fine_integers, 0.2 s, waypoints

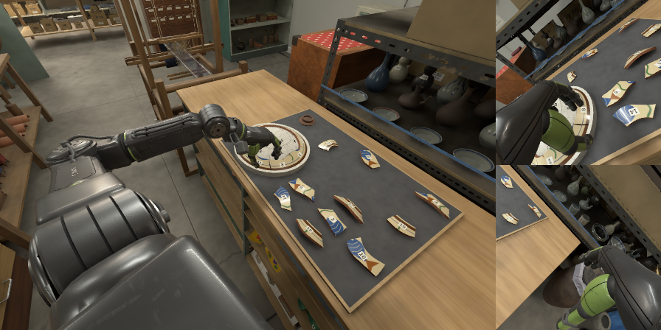R 332 -353 363, 0 0 -100, 100 0 0, 96, tips 15 -12 123, 21 106 124, 4 106 125, -13 107 122, -28 104 102. L 447 355 131, 17 -12 -98, -94 27 -20, 50, tips 15 -14 124, 24 -79 125, 6 -79 125, -10 -40 66, -21 -39 60. Base. Head 46 46. Camera 76 58 592, 49 50 -72, 71 -70 0
33222,-35318,36299,-22211,-22208,11,9600,1497,-1205,12306,2111,10565,12424,396,10633,12532,-1253,10669,12162,-2814,10436,10222,44690,35515,13091,-18326,24501,-3044,4973,1480,-1430,12433,2381,-7891,12519,650,-7915,12519,-965,-4004,6568,-2079,-3938,5950,0,0,0,7950,8002

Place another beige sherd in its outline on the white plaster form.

33267,-35274,36304,-22208,-22210,1,9600,1492,-1200,12307,2113,10562,12425,393,10631,12533,-1256,10666,12164,-2816,10434,10224,44128,30290,11607,-18320,24593,-3074,5027,1485,-1281,12433,2386,-7935,12516,652,-7915,12518,-969,-4002,6563,-2138,-3972,5961,0,-1,3,7932,8001
